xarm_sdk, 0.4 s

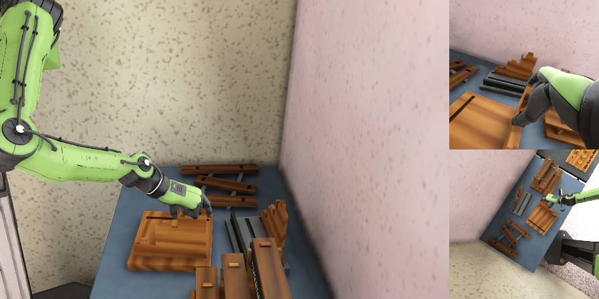R 360 -395 168, 25 19 -95, 85 -51 12, 50, tips 16 4 125, 15 92 125, 6 45 63, -10 43 56. Base. Camera -19 -1207 800, 45 78 -44, 87 -48 4
arm.set_servo_cartesian([360.1, -395.5, 167.6, 172.6, -17.1, 61.0])
arm.set_gripper_position(440)
arm.move_thumb(15.7, 4.1, 125.1)
arm.move_index(15.2, 92.2, 124.8)
arm.move_middle(6.4, 45.3, 62.8)
arm.move_ring(-10.2, 43.5, 55.9)
base.move(0.0, 0.0, 0.0)

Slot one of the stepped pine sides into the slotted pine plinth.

arm.set_servo_cartesian([358.8, -395.2, 165.3, 172.7, -17.5, 60.6])
arm.set_gripper_position(476)
arm.move_thumb(15.6, 1.0, 125.0)
arm.move_index(15.3, 95.7, 124.7)
arm.move_middle(6.5, 45.4, 62.9)
arm.move_ring(-10.2, 43.6, 55.9)
